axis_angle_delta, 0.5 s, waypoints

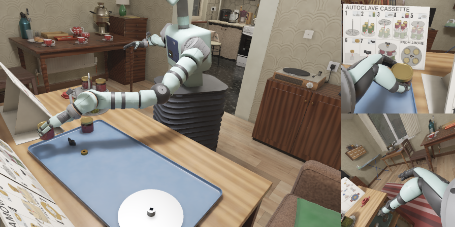R 274 -445 223, 72 63 -29, 63 -77 -11, 81, tips 13 -10 103, 18 89 104, 3 90 105. L 763 367 92, 57 -45 -69, -62 -79 0, 48, tips 13 -9 104, 17 -69 106, 3 -69 105. Base. Camera 617 1276 607, -34 -82 -45, -94 34 8

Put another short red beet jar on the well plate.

right position: 0.0 0.0 0.0; rotation: -0.66 -0.74 -0.07 0.1
left position: -14.0 -12.7 6.6; rotation: -0.02 -0.01 -1.00 29.7; gripper: 3.3; thumb: 0.1 -2.2 -0.4; index: 0.0 1.4 -0.2; middle: 0.0 0.9 -0.2
base: 0.0 0.0 0.0
